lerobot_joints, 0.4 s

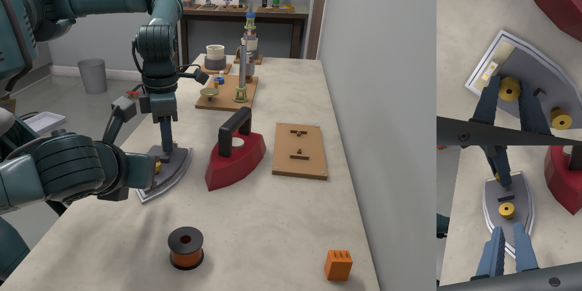R joints 50 57 -54 102 -63 65 -63, 445 -143 75, -1 82 -57, 100 2 0, 13. L joints 92 15 -98 93 -89 82 101, 441 2 44, 1 0 -100, 39 -92 1, 24. Torso joints 265. Base. Camera 663 -575 401, -16 84 -51, 98 19 0
{"right_j1.pos": 50.1, "right_j2.pos": 56.9, "right_j3.pos": -53.5, "right_j4.pos": 101.8, "right_j5.pos": -62.8, "right_j6.pos": 64.5, "right_j7.pos": -62.9, "right_grip.pos": 12, "left_j1.pos": 92.3, "left_j2.pos": 14.7, "left_j3.pos": -97.9, "left_j4.pos": 92.6, "left_j5.pos": -88.8, "left_j6.pos": 82.3, "left_j7.pos": 100.6, "left_grip.pos": 22, "t1.pos": 265.2, "forward.pos": 0.0, "left.pos": 0.0, "turn_left.pos": 0.0}

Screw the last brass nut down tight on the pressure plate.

{"right_j1.pos": 50.1, "right_j2.pos": 56.9, "right_j3.pos": -53.5, "right_j4.pos": 101.8, "right_j5.pos": -62.8, "right_j6.pos": 64.5, "right_j7.pos": -62.9, "right_grip.pos": 12, "left_j1.pos": 91.8, "left_j2.pos": 14.6, "left_j3.pos": -97.2, "left_j4.pos": 92.3, "left_j5.pos": -89.1, "left_j6.pos": 83.2, "left_j7.pos": 49.4, "left_grip.pos": 0, "t1.pos": 265.2, "forward.pos": 0.0, "left.pos": 0.0, "turn_left.pos": 0.0}
